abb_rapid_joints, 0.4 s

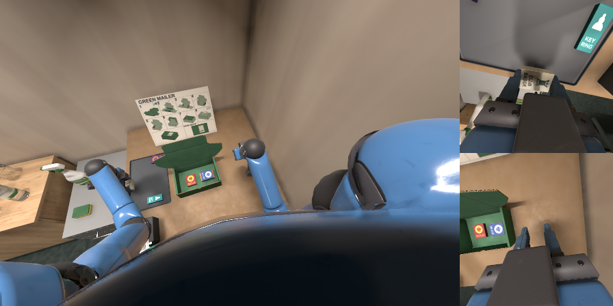R joints -8 -10 135 -3 -99 6, 429 -179 213, 44 1 -90, 1 -100 0, 32. L joints 26 17 82 0 -99 -113, 495 419 77, 0 0 -100, -100 -6 0, 59. Torso joints 761. Base. Camera 93 -20 869, 47 -15 -87, -30 -95 0
T_ROB_R: MoveAbsJ [-7.9,-10.1,135.3,-3.1,-99.4,5.9], vmax, fine, tool0;
T_ROB_R: g_MoveTo 31.8;
T_ROB_L: MoveAbsJ [26.1,17.1,81.6,0.0,-98.6,-112.8], vmax, fine, tool0;
T_ROB_L: g_MoveTo 58.8;
Set_torso [760.7];
Set_base [0.0,0.0,0.0];

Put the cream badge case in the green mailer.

T_ROB_R: MoveAbsJ [-7.8,-10.1,135.4,-3.0,-99.4,5.8], vmax, fine, tool0;
T_ROB_L: MoveAbsJ [26.1,17.2,82.5,0.0,-99.9,-112.8], vmax, fine, tool0;
T_ROB_L: g_MoveTo 48.0;
